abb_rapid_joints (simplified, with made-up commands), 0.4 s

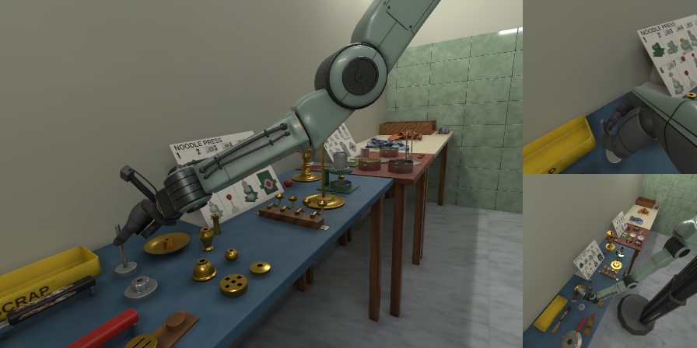R joints -48 32 35 -69 -39 153, 661 466 93, 50 58 -64, 76 -65 0, 0, tips 20 42 147, 22 69 148, 8 52 88, -13 49 78. Torso joints 765. Base. Camera 10 646 357, 69 -69 -23, -72 -69 -8
MoveAbsJ [-47.8,31.5,35.4,-69.3,-38.7,152.6], v10, fine, tool0;
g_MoveTo 0.0;
Set_thumb [20.2,41.8,146.9];
Set_index [22.2,69.0,148.3];
Set_middle [8.2,52.4,88.1];
Set_ring [-13.5,48.5,78.4];
Set_torso [765.2];
Set_base [0.0,0.0,0.0];

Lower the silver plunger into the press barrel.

MoveAbsJ [-47.8,31.5,35.3,-69.2,-38.7,152.5], v10, fine, tool0;
g_MoveTo 8.1;
Set_thumb [19.6,38.3,148.6];
Set_index [20.8,74.9,150.1];
Set_middle [7.7,52.4,90.3];
Set_ring [-13.5,48.1,80.3];
